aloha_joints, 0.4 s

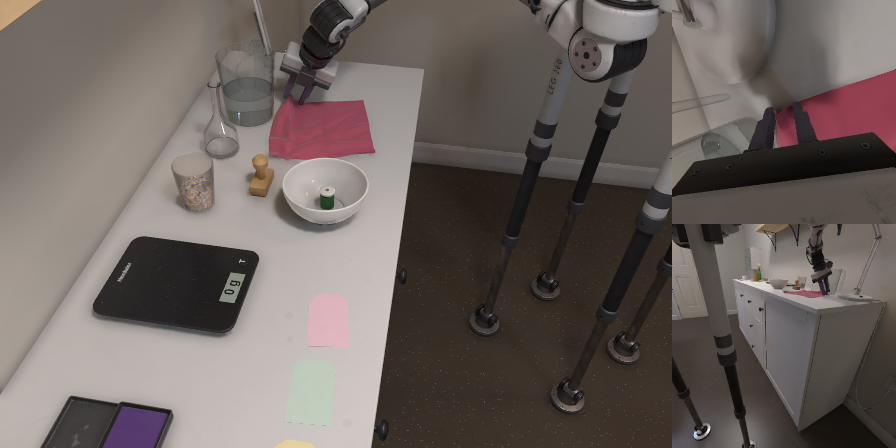R joints 93 104 -101 100 -104 73 -36, 640 -455 875, 13 -42 -90, -71 59 -38, 26. Torso joints 585. Camera 1266 575 1575, -44 -60 -67, -82 57 2
[1.623, 1.820, -1.762, 1.745, -1.821, 1.266, -0.636, 0.23, 0.585]

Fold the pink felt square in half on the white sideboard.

[1.633, 1.843, -1.740, 1.766, -1.799, 1.282, -0.632, 0.23, 0.585]
